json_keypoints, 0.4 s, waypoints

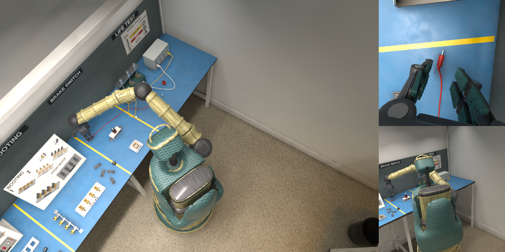R 658 344 63, 0 -1 -100, 100 -1 0, 47. Base. Camera -419 203 1847, 35 -25 -90, -59 -80 -1
{"arm": {"points": [658.8, 344.8, 182.9, 625.0, 344.0, 63.0, 691.6, 343.1, 62.8]}, "base": [0.0, 0.0, 0.000]}

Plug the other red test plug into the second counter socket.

{"arm": {"points": [653.1, 344.3, 166.2, 627.7, 343.5, 46.0, 679.6, 343.9, 46.3]}}
